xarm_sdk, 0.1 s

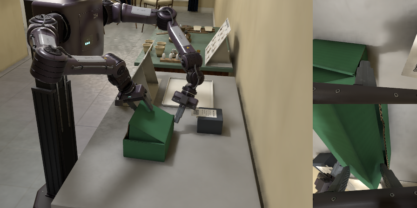R 398 -41 910, 32 46 -83, -94 3 -34, 64. L 526 40 839, -20 -52 -83, 97 0 -24, 0. Base. Camera 911 -1202 1546, -33 84 -44, 93 37 2
right.set_servo_cartesian([397.9, -41.0, 909.6, -157.5, 26.1, -81.3])
right.set_gripper_position(493)
left.set_servo_cartesian([525.8, 40.2, 838.9, -164.1, 30.2, 98.5])
left.set_gripper_position(0)
base.move(0.0, 0.0, 0.0)

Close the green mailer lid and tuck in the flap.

right.set_servo_cartesian([397.5, -40.0, 892.2, -162.0, 26.0, -81.3])
right.set_gripper_position(632)
left.set_servo_cartesian([525.7, 40.5, 838.2, -163.9, 30.2, 98.5])
